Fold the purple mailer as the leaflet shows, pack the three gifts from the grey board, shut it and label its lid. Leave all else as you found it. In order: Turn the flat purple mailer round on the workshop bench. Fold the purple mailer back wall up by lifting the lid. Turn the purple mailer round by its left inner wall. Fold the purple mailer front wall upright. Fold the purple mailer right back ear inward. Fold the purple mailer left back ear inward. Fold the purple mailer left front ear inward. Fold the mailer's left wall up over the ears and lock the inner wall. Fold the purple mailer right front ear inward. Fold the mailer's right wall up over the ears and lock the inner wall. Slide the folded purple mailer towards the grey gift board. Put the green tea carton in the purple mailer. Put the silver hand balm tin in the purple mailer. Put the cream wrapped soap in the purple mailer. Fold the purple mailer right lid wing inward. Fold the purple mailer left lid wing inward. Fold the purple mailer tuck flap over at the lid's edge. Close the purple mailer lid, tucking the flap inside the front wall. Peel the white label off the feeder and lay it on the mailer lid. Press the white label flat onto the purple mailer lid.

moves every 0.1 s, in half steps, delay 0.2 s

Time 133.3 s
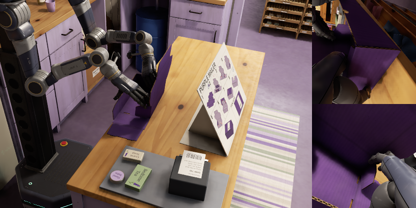C536 R481713544509599496593490466096t515472613i521620614m504630609r487620613l472617593e382700555 L508722590553583484529500596008t515461621i521437623m504440624r488437622l473434609e428696661

Rt500501500 Lt503486495i500505499m501507498r500503500
Rt500502501i500499501r500504497l499503497 Lt503484494i500505499m501508498l499502500
Rt500501501i500500501r500499501l500499500 Lt504482493i500506498m500509497r500502500
Rt500501500 Lt504481492i500507498m500509497r500502500l500502500
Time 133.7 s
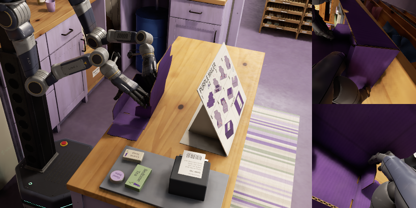C536 R481713544509599496593490466096t515472613i520620614m504630609r487620613l472617593e382700555 L508722591552584484529500596005t515460621i521440623m504440624r488439622l473437609e429696661

Rt500501500 Lt504479491i500508498m500510497r500503500l500502500
Rt500501501i500499501m500494504r500501499l499503497 Lt504478490m501511496r500505498
R498506499r500499500l499502498
Rr500499501 Lt504480492i500506498m500508497l500501500
Rt500501501i501500499m500493504r500504497l499506494 L497504497500500492500t504484494i500504498m500507497r501503499
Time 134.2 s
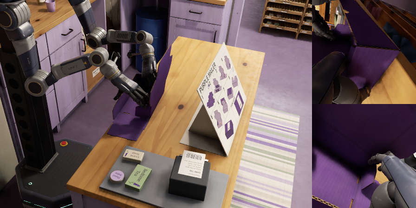C536 R481713544510599496593490466096t515473614i520619616m504630610r487620613l472614595e382700555 L507722590553584484530500596004t515460622i521441623m504442625r487441622l472440609e429696661

Rt500496498i501504497 L495504497499500484500t504488496i500502499m500506498r501502499
Rm500492505 L495504497498500480500t503490497i500501500r500501500
Rm500491506l499503497 L495504497497500482500t503493498i499500500
Rt500499499m500490506l499503497 Lt502493498i500499500m500505498
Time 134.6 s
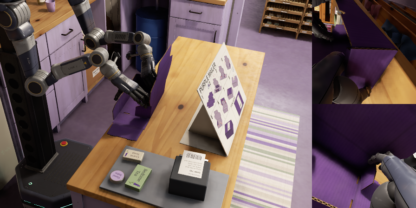C536 R481713544510599496593489466096t515472614i521621614m504629610r487623611l472617593e382700555 L507722590559579484530498595005t515461623i521441623m504441625r488441621l472441609e426697662

Rm500489506 Lt502494498i500499500
R500500500500500500500m500489506 L500500500500500500500t502493498i500499500m501504498
Rm500488506
Rm500489504 Lt502492498m501505498l500501500
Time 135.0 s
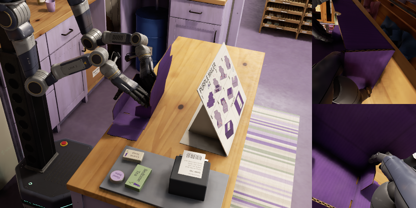C536 R482713544511599495593488466096t515470613i521623613m504627613r487624610l471618591e382700555 L507722590563576483529497596006t516462623i521440623m503442625r487441622l472441609e422698662

Lm500505498
L498500499
Lt501493498
R492510500504500507500 L498502499499500496500
R490516503505502511500 L498504499498500492500
R490520503505502511500m500492503 L498506499498502488500t502494498
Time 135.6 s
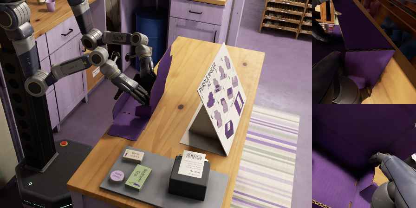C536 R482712544512599495593487466096t515470613i521623613m504623615r487624610l471619591e381700555 L507722590562576483529497596006t516462623i521439623m504442626r487441622l472442609e423698662

L496506499499502484500i500500501
Rm500489504 L496518499500500485500t501494498m500504499r500502499
L498532501t500493498
Rm499488505 L498534501498502494500t499492498
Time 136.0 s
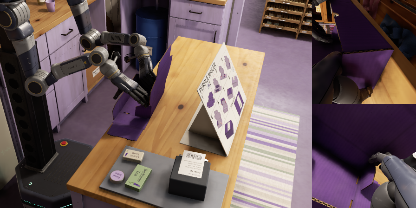C536 R481712544510599496593489465096t515471613i521623613m504626613r487624610l471619591e382700555 L507722590568572483529496596007t517463624i521439624m504442625r487442622l472442609e420699662

Rm499488505
R498516501 L499530502
Rm499488506
Rm499488506 Lt501492497
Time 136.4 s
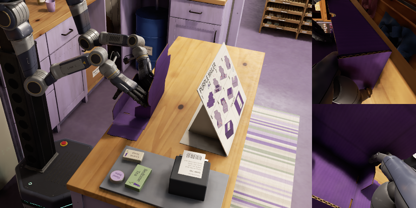C536 R481713544511599496593489466096t515470613i521623613m504625613r487624610l471619591e382700555 L507723590568571484528495596007t515464624i521439624m504443626r487443621l473442609e419699662

hold
Rm500488506
hold
Rm500488506
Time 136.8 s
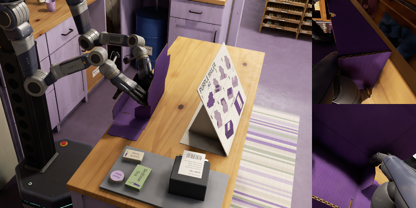C536 R481712544511599496593489466096t515470613i521623613m504624613r487624610l471619591e382700555 L507723590568572484528495596007t514463624i521439624m504443626r487443621l473442609e420699662

R494508502t500495496i500506495m499495501r500506495l498506493 L501524502t502487496i500502499m500504498
R483476507t500493493i500507494m499495500r500507494 L501516502499504490500t503478491i500507497m500507497r501502500
R471448509m499496499 L499508502501504489500t504472487i500510496m501508496r501502499
R459448508504498507500m500506496 L498498501501506489500r501503499
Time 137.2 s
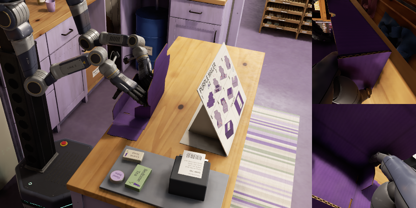C536 R480712544510599496593489465096t515469612i521624612m504624614r487625609l471620589e382700555 L507723590568572484528495596007t514463624i521440624m504443626r487443621l472442609e420699662

R440466504505494509500m501510494 L498492499t504473488i499509497m501510496r500503499l500501500
R421476495508490514500m501509495 L498492501i499509497
R410480488510488520500 L496494501498500494500m500511495
R407484482511484522500 L489496504499500496500
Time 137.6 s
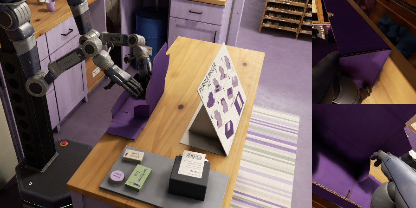C536 R471703546505600499594495467096t515464606i521630607m504625611r487631604l470624585e382700555 L507722590569571485530492595004t516461623i521442623m504442626r488443621l473442609e419699662

R407492482510482520500 L481498506499502496500
R407498484510482518500 L478500509499504498500
R417500488507484517500 L479500506
R448500493505490511500 L485500505
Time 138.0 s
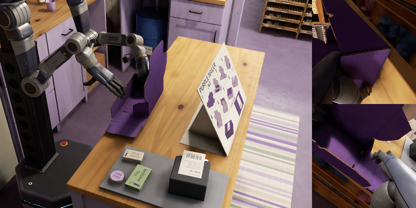C536 R451700543490599506597511478096t515464606i521630607m504630608r487631604l470624585e378700555 L505722591571569484530491595004t516461623i520441624m504443626r488444621l473443609e416700662

R474500497502496506500
R485502500501496504500 L497498503
R487502500501496504500
R485502498 L496500501t502474488i500511496
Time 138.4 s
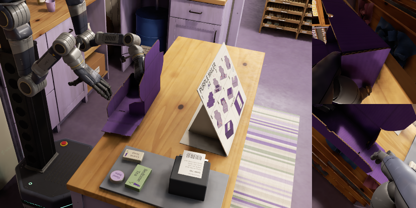C536 R438699541482598509597520487096t515464606i521630607m504630608r487631604l470624585e375701556 L502722592571569483531491594004t516461623i520441624m504443626r488444621l473443609e413700662

R485500498501498502500 L494500502
R485500498501496502500
R485500500501496502500 L494500502
R485502500501498502500
